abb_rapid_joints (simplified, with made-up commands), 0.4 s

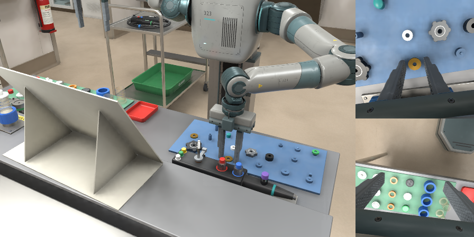R joints 22 114 -3 123 -60 95 -151, 344 -496 1131, 0 0 -100, 0 100 0, 128. L joints 86 41 -90 98 86 -87 56, 630 227 871, 0 0 -100, 2 100 0, 40. Torso joints 660. Base. Camera 1447 462 1520, -76 -39 -52, -45 89 -1
T_ROB_R: MoveAbsJ [22.5,113.9,-2.7,123.0,-59.9,94.7,-151.1], v10, fine, tool0;
T_ROB_R: g_MoveTo 128.0;
T_ROB_L: MoveAbsJ [85.8,40.6,-90.4,97.7,86.2,-86.9,55.8], v10, fine, tool0;
T_ROB_L: g_MoveTo 39.6;
Set_torso [660.0];
Set_base [0.0,0.0,0.0];

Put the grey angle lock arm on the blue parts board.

T_ROB_R: MoveAbsJ [22.6,113.8,-2.7,123.0,-59.9,94.7,-151.1], v10, fine, tool0;
T_ROB_L: MoveAbsJ [89.2,40.8,-88.4,98.2,89.3,-90.7,56.0], v100, fine, tool0;
Set_base [0.0,0.1,0.0];
